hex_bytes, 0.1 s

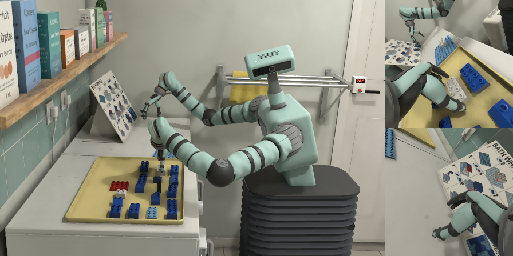R -183 601 2106, 1 100 0, -85 1 -53, 64, tips 13 1 104, 18 78 105, 3 78 105. L -95 642 1564, 0 100 -1, 8 -1 -100, 47, tips 13 2 105, 13 -80 105, 5 -36 62. Base. Camera 1527, 1 30 95, 100 -4 0

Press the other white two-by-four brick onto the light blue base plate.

80080080080080080033B8008008008008008008008008007FB8038188008008008418007B380080084D800800800800800800800
